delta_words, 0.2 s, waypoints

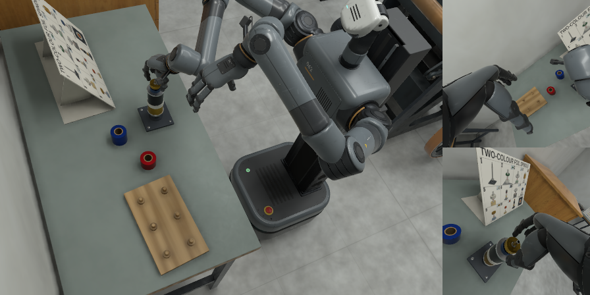R -72 1070 857, -1 100 -1, -68 0 73, 29, tips 16 15 123, 26 77 125, 6 44 71, -13 40 63. L 91 823 640, 0 100 0, 91 0 41, 96, tips 17 13 122, 29 -106 123, 6 -107 125, -18 -107 121. Base. Camera 2058, 12 86 50, 99 -14 0

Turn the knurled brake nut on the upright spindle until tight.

R left 2 away 2 ccw 22 open 1t500500500i500501500m500500503r500500503 L up 1 away 1 tipaway 0
